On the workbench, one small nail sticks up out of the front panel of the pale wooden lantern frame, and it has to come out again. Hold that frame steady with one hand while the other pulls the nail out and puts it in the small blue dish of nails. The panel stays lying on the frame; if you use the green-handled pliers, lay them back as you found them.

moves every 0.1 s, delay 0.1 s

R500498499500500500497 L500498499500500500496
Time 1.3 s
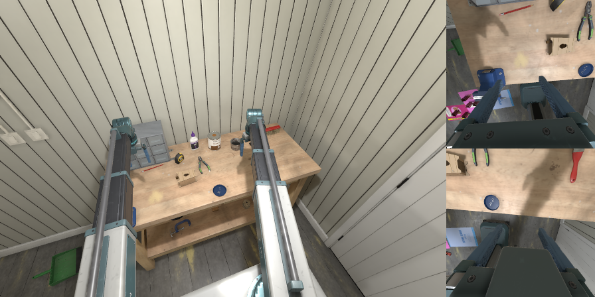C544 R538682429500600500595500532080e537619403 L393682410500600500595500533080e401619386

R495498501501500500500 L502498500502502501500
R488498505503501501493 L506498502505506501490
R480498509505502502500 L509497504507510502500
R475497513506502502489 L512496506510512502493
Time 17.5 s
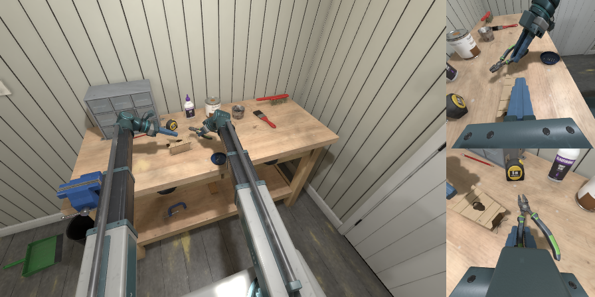C544 R471666452451575544566500575014e505619400 L442654436579555527532500405000e400619394

R506497482500482500500 L509502500500505503500
R507497482501482500500 L509502500500504503500
R506497482501482499500 L508502500499504503500
R506498482500483499500 L507502501499504503500
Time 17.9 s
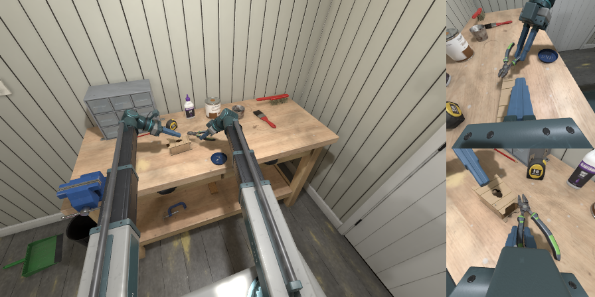C544 R473666445441575530545499590014e512619401 L446656436578559522526501403000e403619398

R506498484500484500500 L507502501499504502500
R504498488500488500500 L506502500500503501500
R503498491500492500500 L505501499500502501500
R503498491500492500500 L504500499500502501500
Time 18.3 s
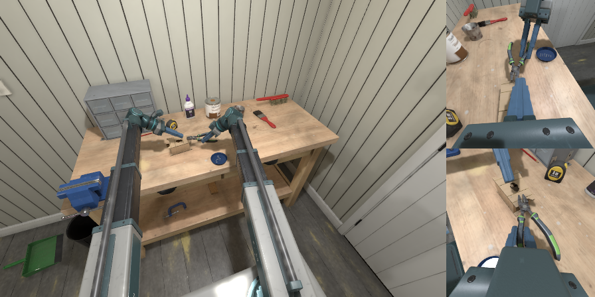C544 R475666439437575517525500597014e517619403 L448658437577561517521500402000e406619402

R503497491500491500500 L504500500500502501500
R502497494500493500500
L501499499
L500498498500500500500
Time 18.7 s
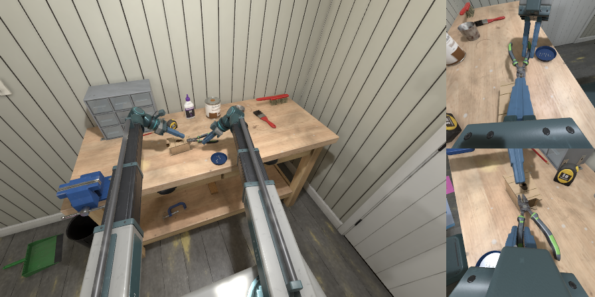C544 R476666436435575510515500599014e518619405 L450658437577562515519500402000e408619403

hold
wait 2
R498498497
R496498497
R495497497
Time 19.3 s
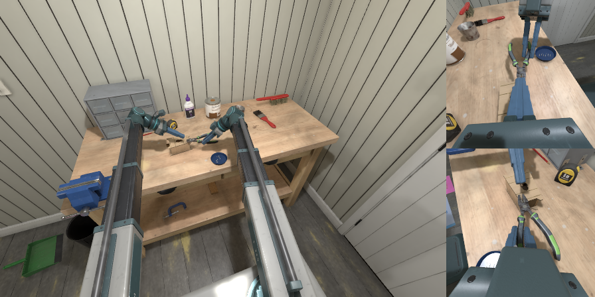C544 R475667436435576510515500599014e518619405 L450658437577562515519500402000e408619403

R494497497
R493497497
R492497497
R493497498
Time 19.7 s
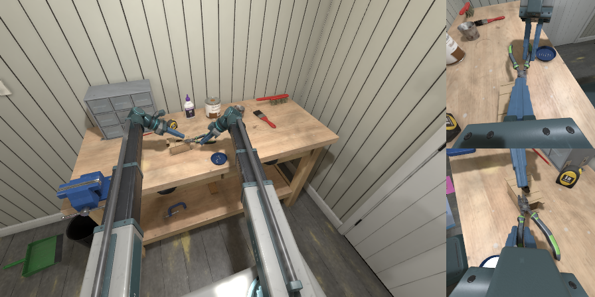C544 R472666435435575510515500599014e516619404 L450658437577562515519500402000e408619403

R493497498
R494497498
R495497498
hold
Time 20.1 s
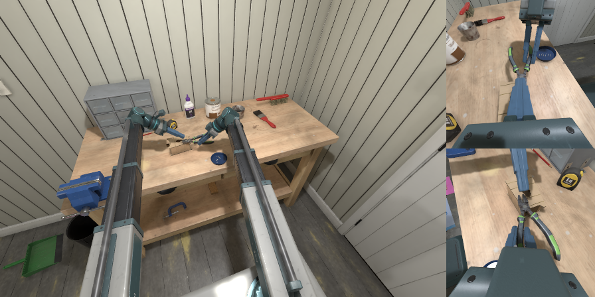C544 R470666435435575510515500599014e513619403 L450658437577562515519500402000e408619403

R499498498
hold
hold
hold
hold
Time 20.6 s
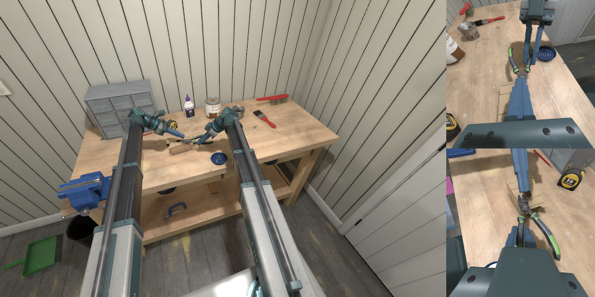C544 R469667435435576510515500599014e513619403 L450658437577562515519500402000e408619403

hold
R501497498
hold
hold
R500497499
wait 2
R500498499 L500499499
R500499499
R500500499 L500500499
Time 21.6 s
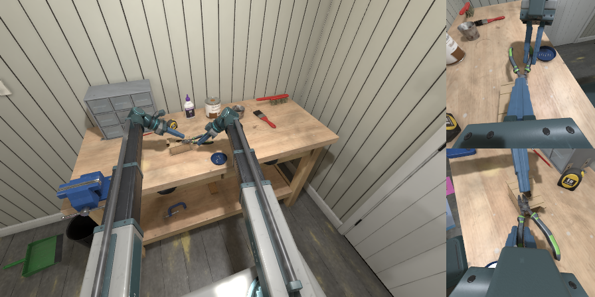C544 R469666434435575510515500599014e513619403 L450658437577562515519500402000e408619403

R500500499 L500501499
R500500499 L500501499
R500499499 L500500499
hold
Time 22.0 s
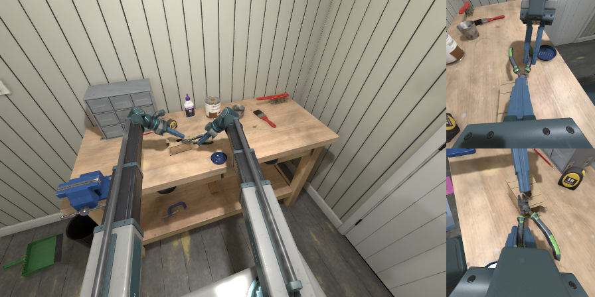C544 R469666434435575510515500599014e513619403 L450658437577563515519500402000e408619403

hold
L500502498500500502500
L501505498499500504500
R499498499 L501507497499500505500
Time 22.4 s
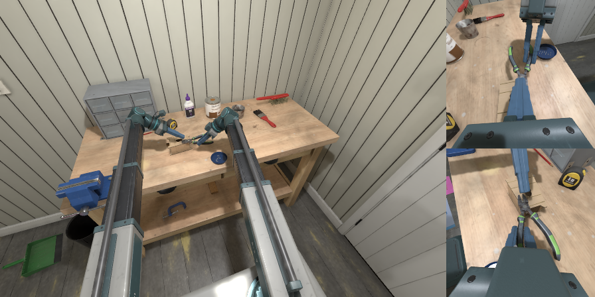C544 R469667434435576510515500599014e513619403 L450659437575564515519500402000e408619403

R498498499 L501509496499500506500
L501508496499500506500
L501505498499500504500
L500502499
